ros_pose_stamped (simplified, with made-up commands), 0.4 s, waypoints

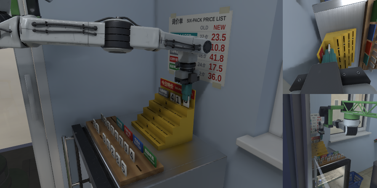R 1004 -51 206, 3 0 -100, -100 -6 -3, 4. Base. Camera 490 -752 492, 37 88 -30, 92 -40 -1
pose: {position: {x: 1.0042, y: -0.0514, z: 0.2060}, orientation: {x: -0.729, y: 0.684, z: -0.011, w: 0.012}}
gripper: {position: 0.0038}
base: {forward: 0.0000, left: 0.0000, turn_left: 0.000}

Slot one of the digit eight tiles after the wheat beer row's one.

pose: {position: {x: 1.0038, y: -0.0514, z: 0.1978}, orientation: {x: -0.729, y: 0.684, z: -0.011, w: 0.012}}
gripper: {position: 0.0000}
base: {forward: -0.0002, left: -0.0002, turn_left: 0.000}
